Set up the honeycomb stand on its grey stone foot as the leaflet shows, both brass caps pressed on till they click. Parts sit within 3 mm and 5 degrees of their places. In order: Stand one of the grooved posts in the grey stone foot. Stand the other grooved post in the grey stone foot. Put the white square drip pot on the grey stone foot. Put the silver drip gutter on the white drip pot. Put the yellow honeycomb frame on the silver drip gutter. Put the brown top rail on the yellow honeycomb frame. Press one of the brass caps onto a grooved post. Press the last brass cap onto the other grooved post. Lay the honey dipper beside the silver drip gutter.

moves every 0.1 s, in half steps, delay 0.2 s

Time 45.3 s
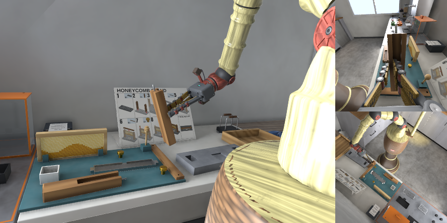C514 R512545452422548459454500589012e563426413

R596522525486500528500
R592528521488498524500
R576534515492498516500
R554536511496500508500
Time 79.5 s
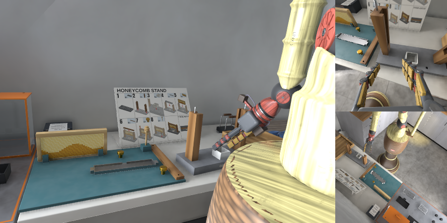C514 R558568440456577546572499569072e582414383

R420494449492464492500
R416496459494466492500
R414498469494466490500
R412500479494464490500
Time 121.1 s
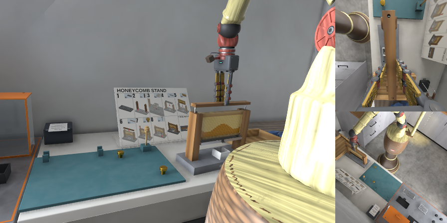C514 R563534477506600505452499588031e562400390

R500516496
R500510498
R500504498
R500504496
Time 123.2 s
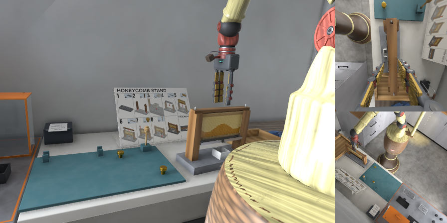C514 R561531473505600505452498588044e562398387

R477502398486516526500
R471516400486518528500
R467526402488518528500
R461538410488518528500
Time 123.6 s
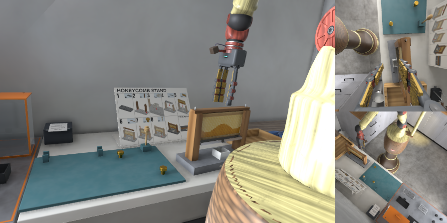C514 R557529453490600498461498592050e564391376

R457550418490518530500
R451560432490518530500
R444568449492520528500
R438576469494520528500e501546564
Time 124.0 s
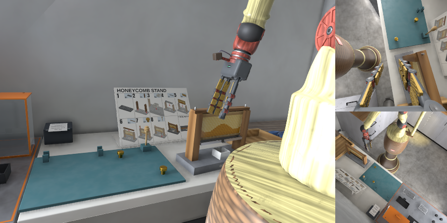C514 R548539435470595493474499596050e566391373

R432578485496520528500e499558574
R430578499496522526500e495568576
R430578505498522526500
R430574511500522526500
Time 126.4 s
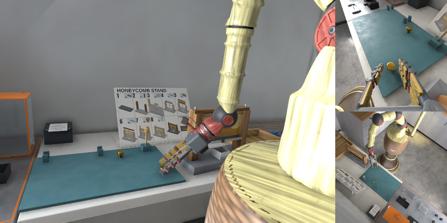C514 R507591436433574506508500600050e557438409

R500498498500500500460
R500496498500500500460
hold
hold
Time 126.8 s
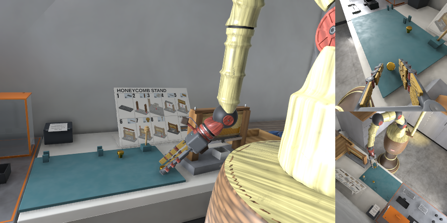C514 R507592436433574506508500600050e556438409

R500498496502500500460
R500498498502500500461
R500496498
hold
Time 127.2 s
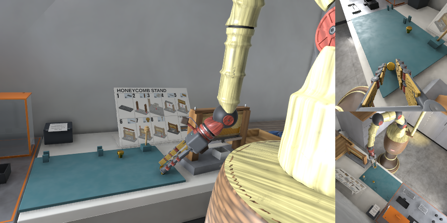C514 R508591435433574506508499600027e556438409

hold
hold
hold
R500478496
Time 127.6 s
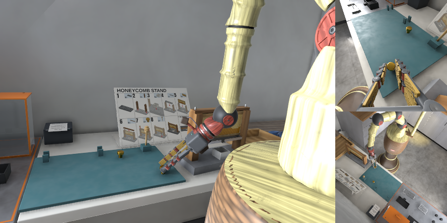C514 R508591436433574506508499600026e556438409

R500458496
R502436498500504500500
R506422498500508500500
R510406500500518500500
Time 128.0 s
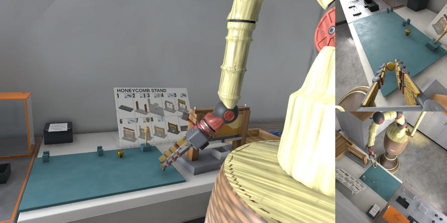C514 R508586436433574507509499600026e557434407

R512396502500526502500
R514392502500532502500
R518394504498534500500
R522396508498536500500
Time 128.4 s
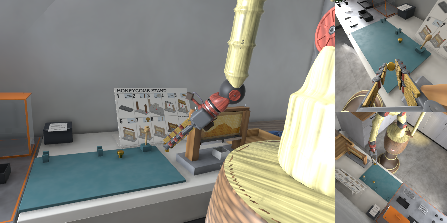C514 R510566436434574517524499597026e558418395

R524396512500536500500
R528396516500534500500
R532398522500534500500
R540406534500534500500
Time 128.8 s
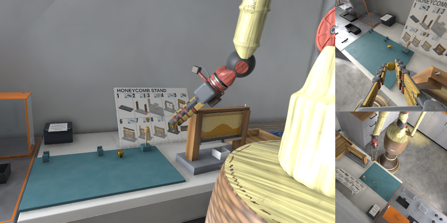C514 R515545439441574533549499587026e559399376

R548416546500534500500
R555434559500534500500
R559454565502532500500
R551486556502522500500
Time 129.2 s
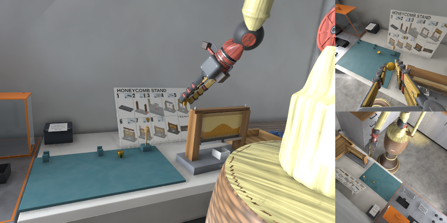C514 R524526447451574547569500573026e562387359

R540510544500512500500
R522526524
R508530506
R502518496
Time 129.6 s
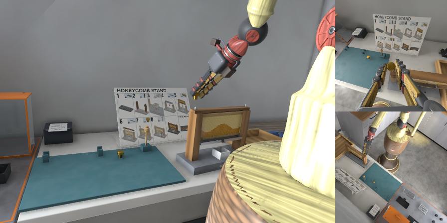C514 R533525458458574553578500562026e564387361

hold
hold
hold
R502500498
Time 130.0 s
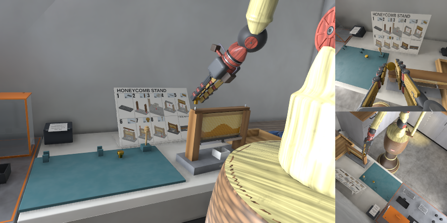C514 R534528458458574553578500562026e564389364

R502504498502500500500
R502508496
R500508496
R500508496e498506518
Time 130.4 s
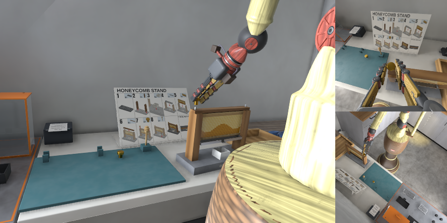C514 R534530458458573553578499562026e564390364

R500508496
R500506498
R500504496
hold
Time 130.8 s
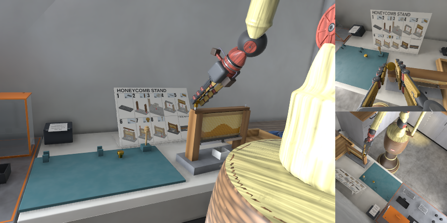C514 R534532458458573554578499562026e564391367

hold
hold
hold
R500502498
R500508496
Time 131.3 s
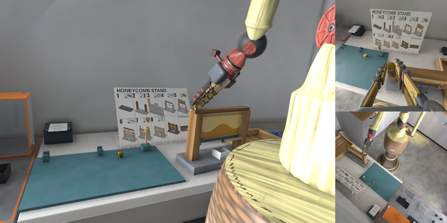C514 R534532458458573554578499562026e564392367

R500510496
R502508496
R502510496
R500512496498500500500
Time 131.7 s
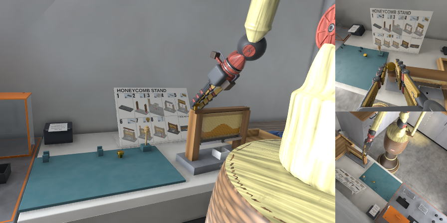C514 R534534458458573554578499562026e564393368

R500514496
R500512496
R500508496
R500502496
R500498496
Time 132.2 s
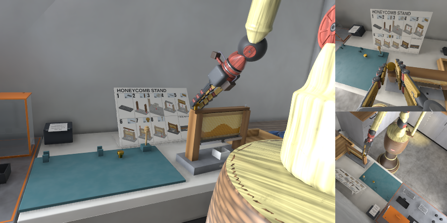C514 R534534458457572554578500562026e564393369

R502492496
hold
hold
hold
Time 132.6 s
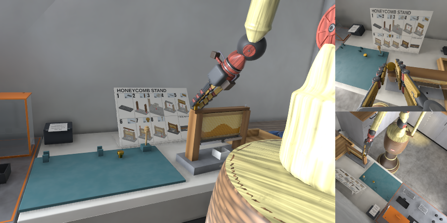C514 R534534458458573553578500562026e564393368

R500494494
R500496494502500500514
hold
R500498496
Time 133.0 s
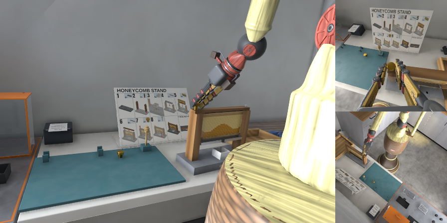C514 R534534458458574553578500562026e564393368

hold
hold
hold
hold
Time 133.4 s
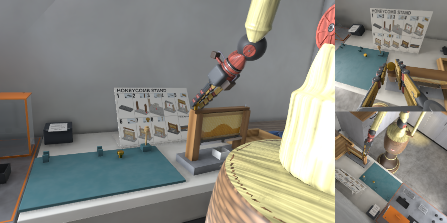C514 R534534458458573554578499562028e564393368

hold
R500494494
R504480490
R510464482
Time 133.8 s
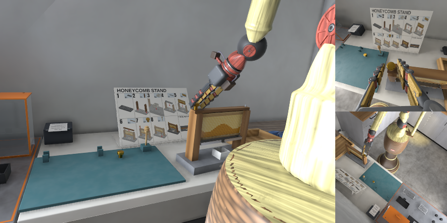C514 R534534458458573554578499562040e564393368

R510454474
R502454466500498500510
R474460454500494500500
R447470445500490502500
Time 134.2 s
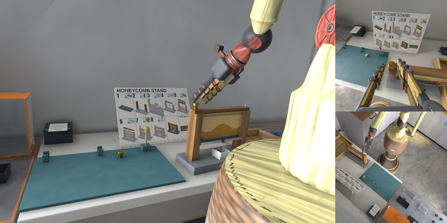C514 R536527454458573554578499562040e565389362

R421490445500486502500
R408510455500482500500
R404532473500480500500
R408548493502480502500
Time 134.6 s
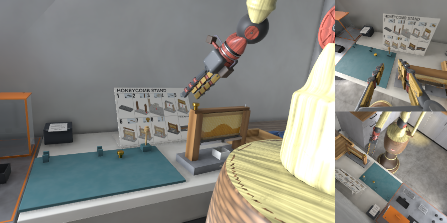C514 R523523444454573550573499568048e562385353

R414560509502480504500
R420566517500480502500
R426568523500480502500
R428570527502482502500
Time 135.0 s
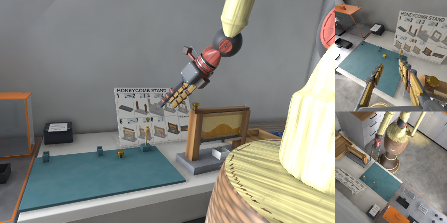C514 R504534443447572544563499578051e555391361

R432574529502482502500
R434574529502482502500
R434576529502484502500
R436576531502486502500
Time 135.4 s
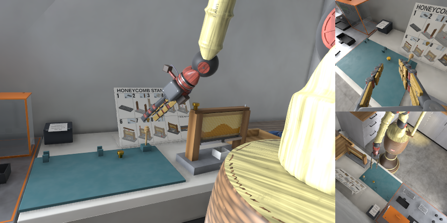C514 R488550450441572536552499586050e546404378

R438578529502488502500
R440578527500492502500
R448578524
R456570518
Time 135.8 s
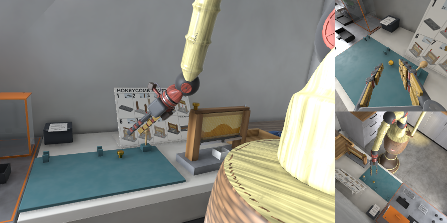C514 R475567456437571530543500590050e537420392

R470554512502500500500
R484536506
R496518502
hold
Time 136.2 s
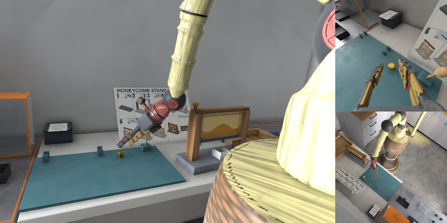C514 R466581460436571529541500591050e529435399

hold
R500498498
R498500500
R496508500
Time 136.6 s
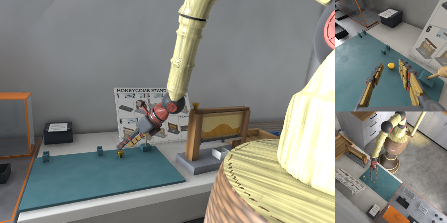C514 R466582460436571530542500591050e528437400

R494516502
R490528502
R488532504
R490528504
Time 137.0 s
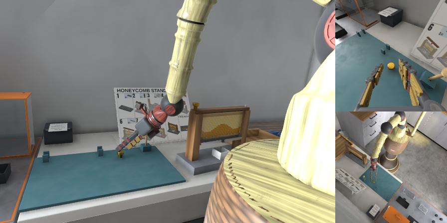C514 R464586461436571529542500591050e527439401

R492520502
R496508498
hold
R500494498
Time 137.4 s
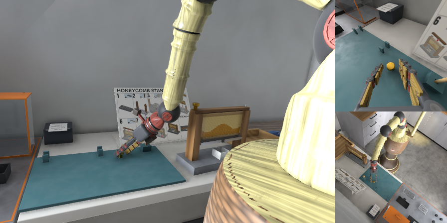C514 R462592462436571529542500591050e525446403

R500496498500500500460
R500498498500500500460
R500496498500500500460
hold
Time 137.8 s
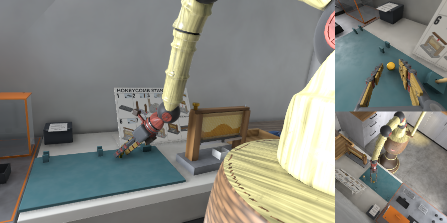C514 R462592462436571529542500591050e525446403

hold
R502496496502500500460
R502498498502500500460
R500498498
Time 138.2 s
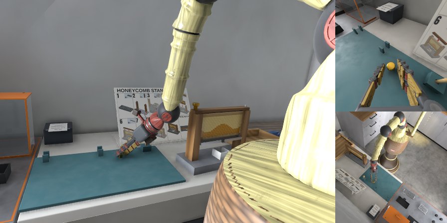C514 R462592462436571529542500591035e525446403

hold
hold
hold
hold
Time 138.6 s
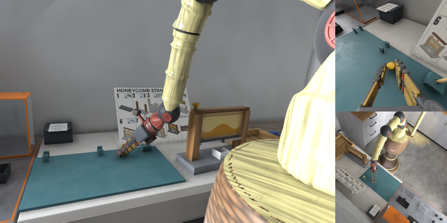C514 R462592462436571530542499591026e525446403

R500480498
R500458498
R504432500
R510418500500502500500
